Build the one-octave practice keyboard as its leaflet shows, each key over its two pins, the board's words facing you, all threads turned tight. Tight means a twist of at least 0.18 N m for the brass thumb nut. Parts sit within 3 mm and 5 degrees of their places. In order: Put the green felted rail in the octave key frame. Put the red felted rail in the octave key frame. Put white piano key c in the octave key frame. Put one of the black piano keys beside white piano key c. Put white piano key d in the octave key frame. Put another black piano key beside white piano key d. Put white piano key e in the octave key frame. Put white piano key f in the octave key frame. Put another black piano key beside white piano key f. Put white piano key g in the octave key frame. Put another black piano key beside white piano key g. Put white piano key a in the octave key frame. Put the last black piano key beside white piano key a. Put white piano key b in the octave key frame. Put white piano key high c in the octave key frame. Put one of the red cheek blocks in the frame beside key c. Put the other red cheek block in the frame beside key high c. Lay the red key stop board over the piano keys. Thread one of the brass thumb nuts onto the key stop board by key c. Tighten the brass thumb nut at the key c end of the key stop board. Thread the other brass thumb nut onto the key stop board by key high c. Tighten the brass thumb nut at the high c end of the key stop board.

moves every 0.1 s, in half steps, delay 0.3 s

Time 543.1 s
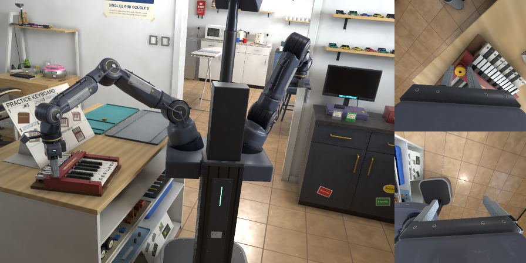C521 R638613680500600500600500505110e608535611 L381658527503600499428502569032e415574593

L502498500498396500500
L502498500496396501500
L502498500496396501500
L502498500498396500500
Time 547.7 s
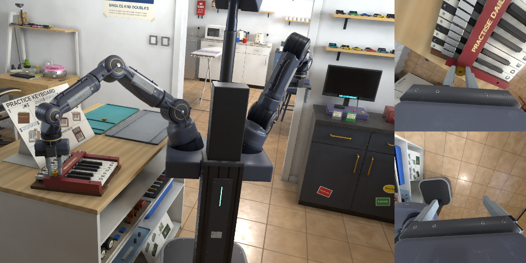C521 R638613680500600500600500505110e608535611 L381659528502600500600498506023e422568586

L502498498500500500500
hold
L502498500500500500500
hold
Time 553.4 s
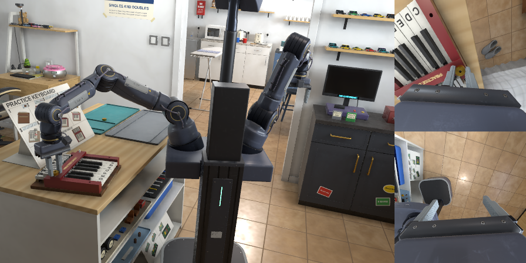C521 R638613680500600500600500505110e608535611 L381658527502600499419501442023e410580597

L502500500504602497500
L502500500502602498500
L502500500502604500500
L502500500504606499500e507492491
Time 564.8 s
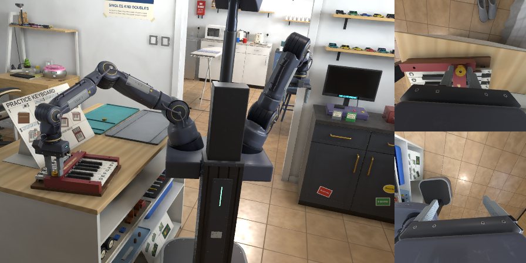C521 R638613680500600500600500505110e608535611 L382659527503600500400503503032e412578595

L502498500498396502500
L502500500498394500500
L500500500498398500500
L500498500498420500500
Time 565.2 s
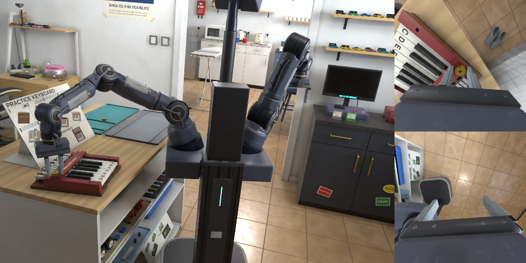C521 R638613680500600500600500505110e608535611 L381658528502600500428502430032e410582598

L502498500498460500500
hold
hold
L500498500500500500468
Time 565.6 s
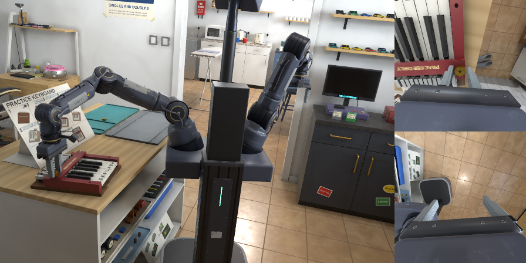C521 R638613680500600500600500505110e608535611 L381659527502600500485500401032e409584598

hold
hold
hold
L502498500
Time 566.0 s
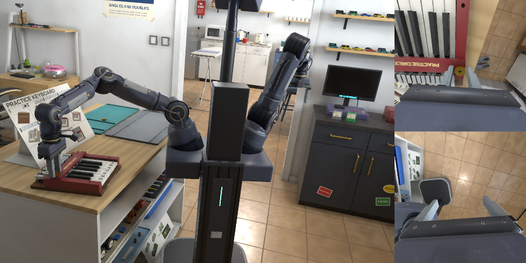C521 R638613680500600500600500505110e608535611 L381659528502600500486500401024e409584598

hold
L502498500500524500500e498502502
L502498500500566500500
L502498500502596500500
L502498500502602500500
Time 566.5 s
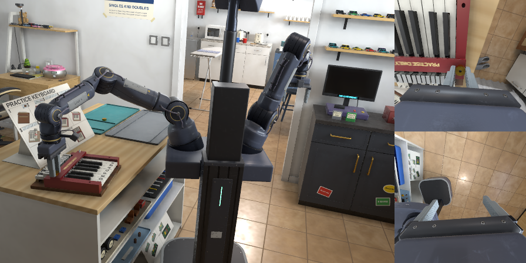C521 R638613680500600500600500505110e608535611 L381659528502600500473500404023e409584599

L502498500504604499500
L502498500504606499500
L502498500504604497500
L502498500504604497500e507492491
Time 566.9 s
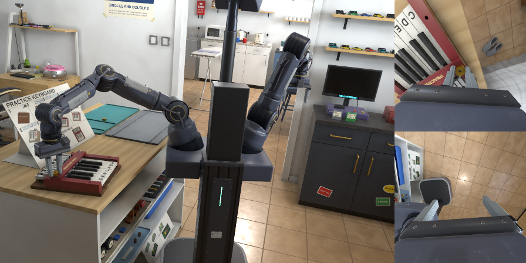C521 R638613680500600500600500505110e608535611 L381659528502600499413501450023e410580597

L502498500504604497500
L502498500504606499500
L502500500502602500500
L502500500502604500500
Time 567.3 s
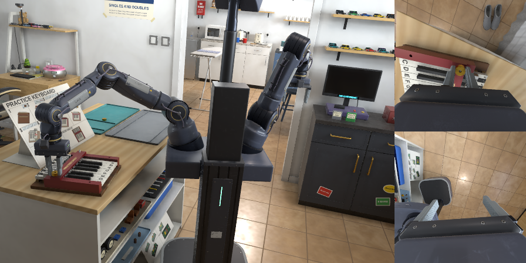C521 R638613680500600500600500505110e608535611 L381659528502600499401502517023e412577595

L502500500502606500500
L502500500502606500500
L502500500504602497500
L502500500504604497500e507496491
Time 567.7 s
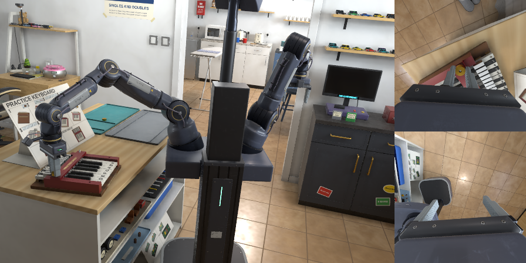C521 R638613680500600500600500505110e608535611 L381659528502600499442502581023e415574593

L502500500504606499500
L502500500502606500500
L502500500504604499500
L502500500504604499500
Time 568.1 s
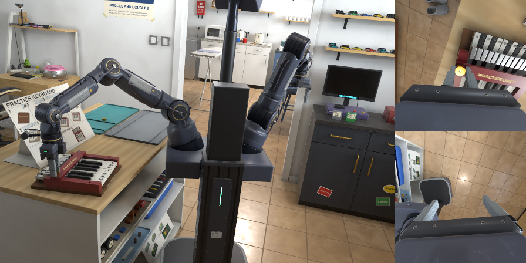C521 R638613680500600500600500505110e608535611 L381659528503600499516500599023e417572591

L502500500504606499500
L502500500504604499500
L502500500504604499500
L502500500502604500500
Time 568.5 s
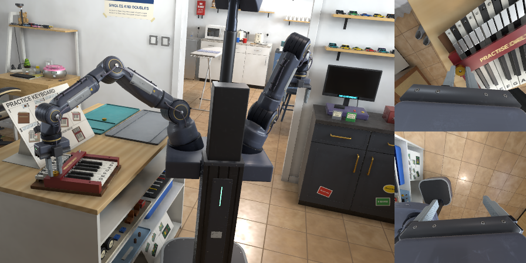C521 R638613680500600500600500505110e608535611 L381659528502600499586498551023e420570588

L502498500502580500500
L502498500502540498500
L502498500500510498500
hold
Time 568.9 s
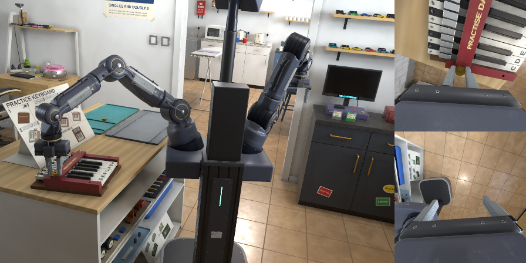C521 R638613680500600500600500505110e608535611 L381659528502600499600498491023e422568585

hold
L502498500500500500510
L502498500500500500509
hold
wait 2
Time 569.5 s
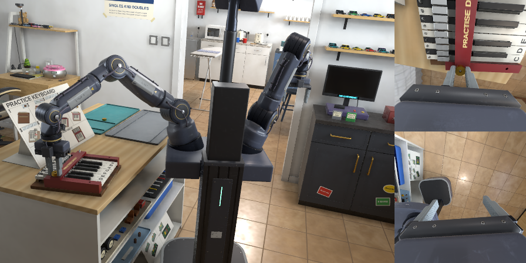C521 R638613680500600500600500505110e608535611 L381659528502600500599498487023e422568585

hold
L500500502500476500500
L500500502498434500500
L500500502498406500500
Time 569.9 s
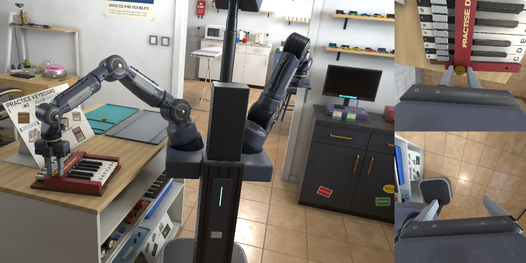C521 R638613680500600500600500505110e608535611 L381659527502600500599498489032e422568585

L500498502498398500500
L502498500498396500500
L502498500498396500500e484514516
L502500500498396500500
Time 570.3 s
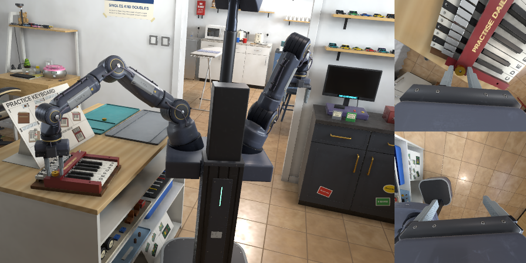C521 R638613680500600500600500505110e608535611 L381659527502600500589498546032e420569587

L500500502498394500500
L500498500498394500500
L500498500498396500500
L502498500498394500500
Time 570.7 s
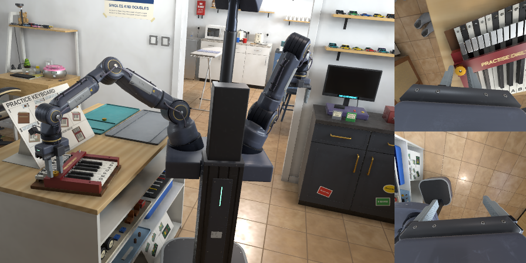C521 R638613680500600500600500505110e608535611 L381659527502600500520500598032e417572590

L502500502498396498500
L502500502498396498500
L500498502496396501500
L502498500496394501500
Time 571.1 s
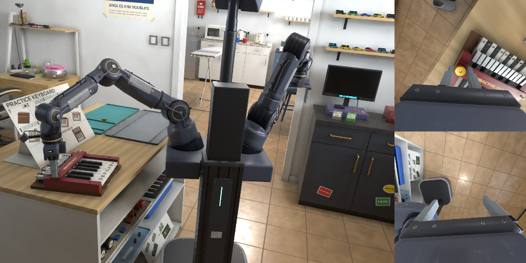C521 R638613680500600500600500505110e608535611 L381659527503600500445502584032e415575592

L502498500498394500500
L500500500498418502500
L500498500498462500500
L502498502500490500500
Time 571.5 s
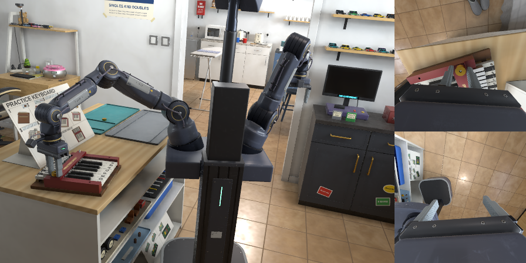C521 R638613680500600500600500505110e608535611 L381659527503600500405503530032e413577595

hold
L502498500500500500468
hold
hold
